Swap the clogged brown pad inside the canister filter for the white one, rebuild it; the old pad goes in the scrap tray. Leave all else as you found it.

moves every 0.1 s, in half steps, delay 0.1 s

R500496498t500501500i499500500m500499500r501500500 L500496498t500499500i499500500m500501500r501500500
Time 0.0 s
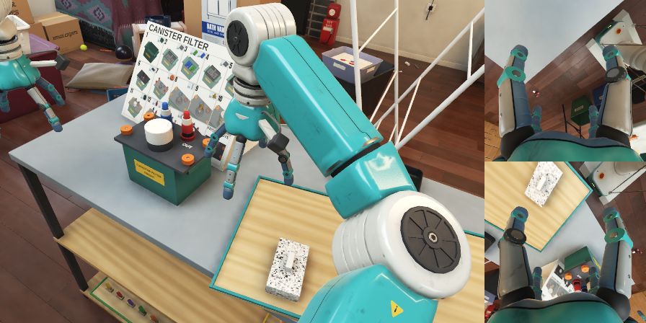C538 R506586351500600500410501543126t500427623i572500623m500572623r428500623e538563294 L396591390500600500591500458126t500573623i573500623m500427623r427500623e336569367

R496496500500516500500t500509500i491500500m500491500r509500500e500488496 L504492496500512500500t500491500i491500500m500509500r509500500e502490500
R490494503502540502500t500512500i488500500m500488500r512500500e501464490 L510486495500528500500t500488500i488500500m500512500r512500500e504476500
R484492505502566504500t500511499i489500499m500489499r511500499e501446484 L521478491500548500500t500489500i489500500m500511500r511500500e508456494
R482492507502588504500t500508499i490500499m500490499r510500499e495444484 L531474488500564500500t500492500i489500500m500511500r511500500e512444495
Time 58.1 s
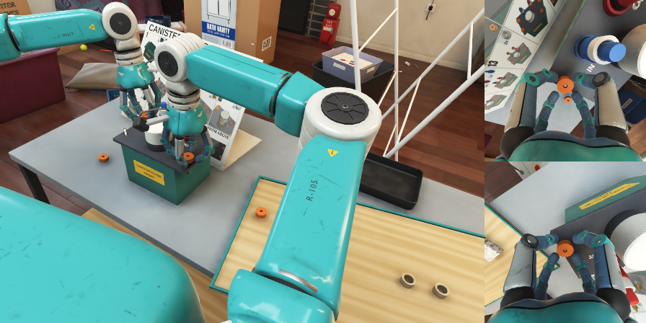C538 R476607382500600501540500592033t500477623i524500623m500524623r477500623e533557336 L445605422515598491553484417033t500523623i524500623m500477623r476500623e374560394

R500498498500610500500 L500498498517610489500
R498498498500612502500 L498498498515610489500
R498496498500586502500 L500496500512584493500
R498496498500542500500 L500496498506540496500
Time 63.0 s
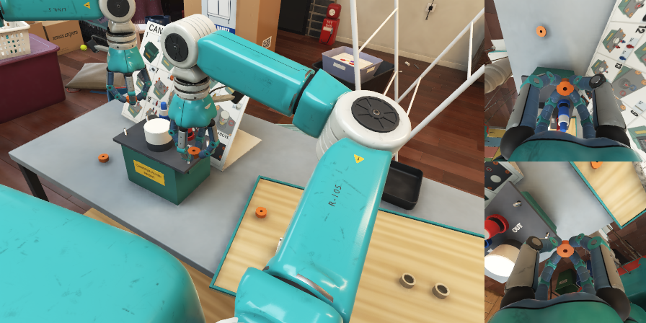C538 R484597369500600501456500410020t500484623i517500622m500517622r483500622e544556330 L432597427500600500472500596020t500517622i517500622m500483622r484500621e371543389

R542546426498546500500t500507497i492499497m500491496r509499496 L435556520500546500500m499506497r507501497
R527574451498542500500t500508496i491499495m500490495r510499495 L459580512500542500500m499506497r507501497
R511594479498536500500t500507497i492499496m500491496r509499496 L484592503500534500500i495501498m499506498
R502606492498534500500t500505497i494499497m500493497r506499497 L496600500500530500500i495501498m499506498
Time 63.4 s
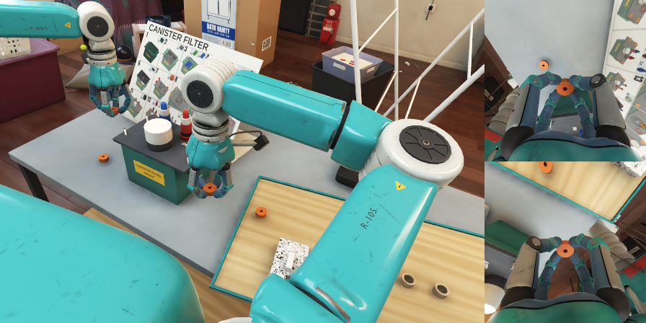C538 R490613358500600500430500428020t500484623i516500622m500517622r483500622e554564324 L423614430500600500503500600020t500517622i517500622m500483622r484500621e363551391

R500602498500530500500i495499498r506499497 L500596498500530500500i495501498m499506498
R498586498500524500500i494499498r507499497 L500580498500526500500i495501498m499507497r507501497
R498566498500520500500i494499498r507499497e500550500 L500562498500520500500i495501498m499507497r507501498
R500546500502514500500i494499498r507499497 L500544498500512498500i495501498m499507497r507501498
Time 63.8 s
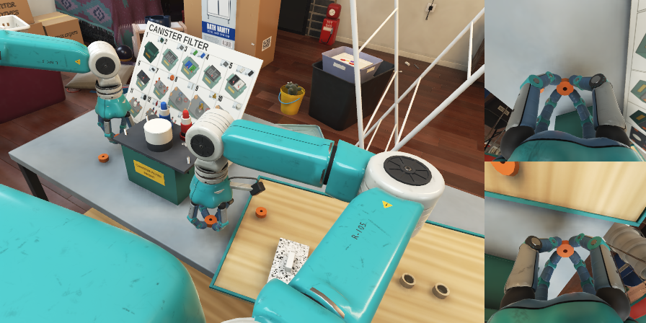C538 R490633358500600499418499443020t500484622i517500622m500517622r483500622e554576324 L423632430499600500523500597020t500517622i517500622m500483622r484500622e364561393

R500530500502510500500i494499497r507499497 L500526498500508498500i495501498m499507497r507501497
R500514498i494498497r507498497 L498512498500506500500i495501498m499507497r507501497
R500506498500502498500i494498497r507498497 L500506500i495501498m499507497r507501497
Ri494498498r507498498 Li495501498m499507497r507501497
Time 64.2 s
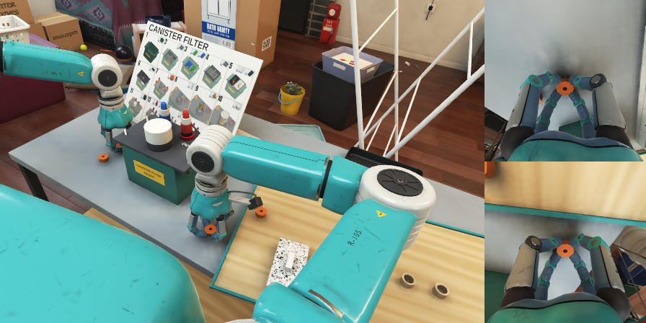C538 R490638358500600500415500447020t500484622i517500622m500517622r483500622e554580324 L423637430500600500527500596020t500517622i517500622m500483622r484500622e364564394

R498498498500500500500i494498498r507498497 Li495501498m499507497r507501497
Ri494498498r507498497 Li495501498m499507497r507501497
Ri494498497r507498497 Li495501498m499507497r507501497
R500498500500502500500t500504499i495499498m500495498r505499498 L498498498500502500500t500497499i496501498m499505498r505501498
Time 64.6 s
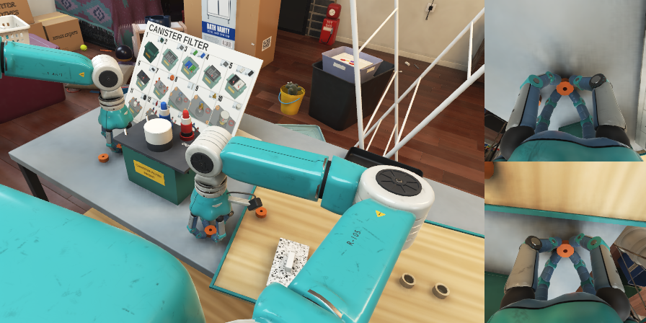C538 R490638358500600500415500447020t500484622i517500622m500517622r483500622e554580324 L423637430500600500527500596020t500517622i517500622m500483622r484500622e364564394

R500498498500512500500t500501499i498500499m500498499r502500499 L498496498500512500500t500499499i499500499m500502499r502500499
R500496498500520500500t500499500i501500500m500501500r499500500 L500494500500520500500t500501500i501500500m500499500r499500500
R500492500500520500500t500498500i502500500m500502500r498500500 L500484500500520500500t500502500i502500500m500498500r498500500
R502486500500520500500t500497500i503500500m500503500r497500500 L500470498500518500500t500503500i503500500m500497500r497500500
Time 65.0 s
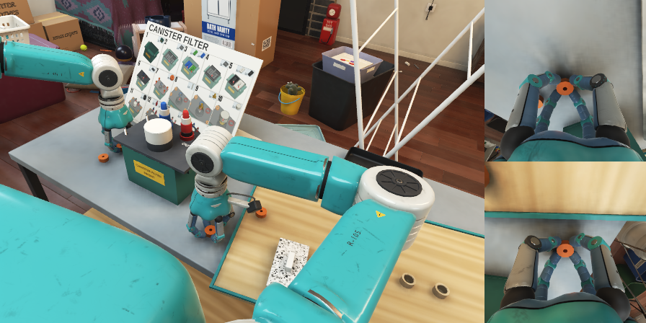C538 R490638358500600500409500458024t500482623i518500622m500519622r481500622e554580324 L423636430500600500538500592023t500518622i519500622m500482623r482500622e364563394

R504474502500528500500i503500500 L500448498500524500500t500504500i504500500m500496500r496500500
R506466504500538500500t500497500i503500500m500502500r498500500 L500428498500532500500t500513501i513500501m500487501r487500501
R508458504500550500500m500502500r498500500 L500408498500542500500t500521501i520500501m500479501r479500501
R510452507500560500500t500498501i502500501 L500392500500550500500t500519501i520500501m500480501r479500501e501452490
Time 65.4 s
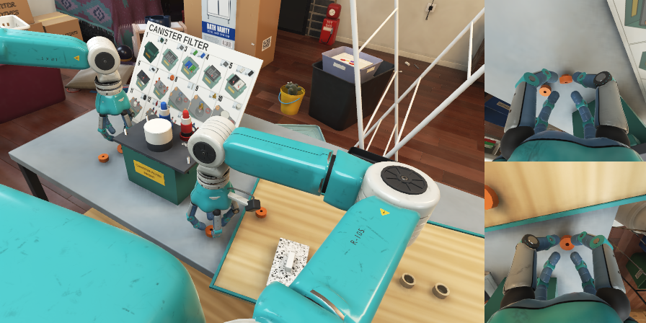C538 R491631359500600500401500485029t500479623i521500622m500521622r479500622e555577324 L423621430500600500559500580047t500531623i530500623m500470623r471500623e363557393

R512448507500564500500i502500501m500502501r498500501 L500384500500554500500t500512500m500486500e501448486
R512448507500564500500 L502384494500558500500
R512448507500564500500 L513390485500564500500t500502500
R510448507500564500500 L528400471500568500500
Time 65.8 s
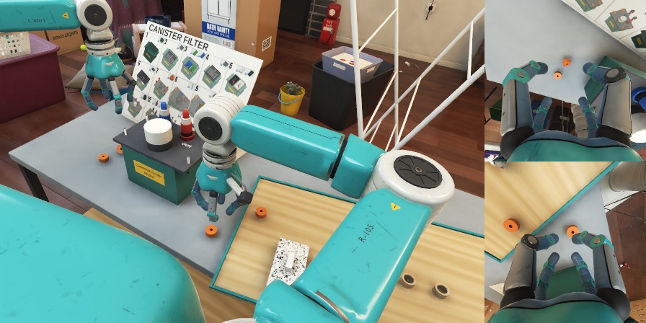C538 R494620361500600500406500534032t500477623i523500623m500523623r477500623e556571323 L424597429500600500588500547073t500543623i543500624m500457624r457500623e364547390

R510448507500564500500 L551426451500574500500
R510450509500564500500e500466496 L568458434500574500500
R512450509500564500500e498462496 L576484424500568502500
R512448507500564500500 L580498420500564502500
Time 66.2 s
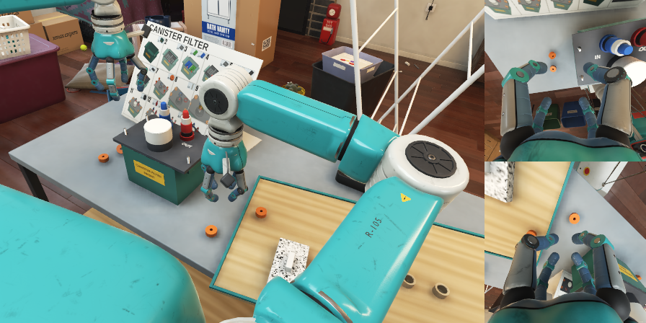C538 R496609363500600500433500575033t500477623i523500623m500523623r477500623e556563322 L438586416500600500600500493073t500543623i543500623m500457623r457500623e372542389

R510448505500562500500 L582502420498562500500
R510450507500560500500 L578504424498558500500
R508460504500548500500 L559502441500544498500
R504474502500532500500 L538500460500530498500
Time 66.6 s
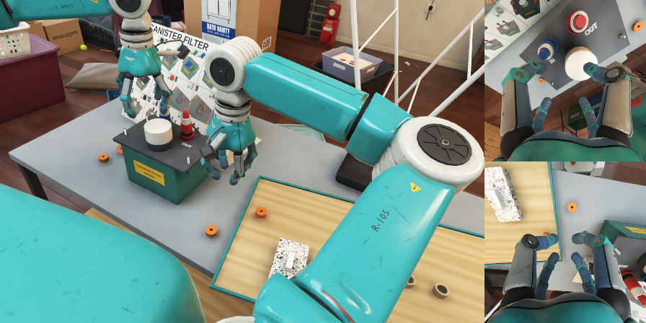C538 R499600365500600500471500596033t500477623i523500623m500523623r477500623e556557321 L455588400500600500588500453073t500543623i543500623m500457623r457500623e385543388

R500486502500516500500 L519498479500516500500
R500492500500506500500 L507498490500506500500
R500496498500502500500
hold
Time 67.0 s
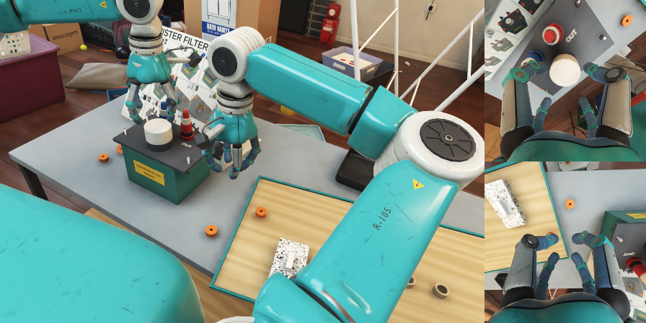C538 R499598365500600500479500598033t500477623i523500623m500523623r477500623e555556321 L458588397500600500584500446073t500543623i543500623m500457623r457500623e387543388

hold
hold
Re498508502 L502508500500496500500e504516502
L504520500500494500500e504518502
L504534498e502522506
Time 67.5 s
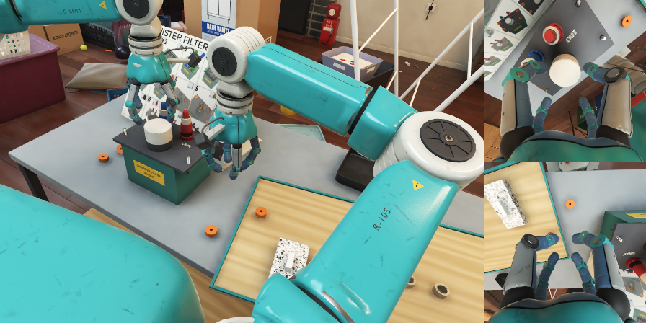C538 R499598365500600500479500598033t500477623i523500623m500523623r477500623e555557321 L458590397500600500585500448073t500543623i543500623m500457623r457500623e387545388

L502540496500498500500e498520508
L500548496
L500546500
L498540500
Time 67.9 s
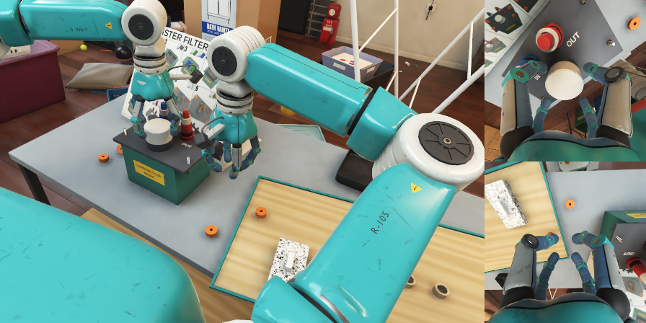C538 R499598365500600500479500598033t500477623i523500623m500523623r477500623e555557321 L458599397500600500586500449073t500543623i543500623m500457623r457500623e387550390

L498532498
L498520498
L500512498
hold
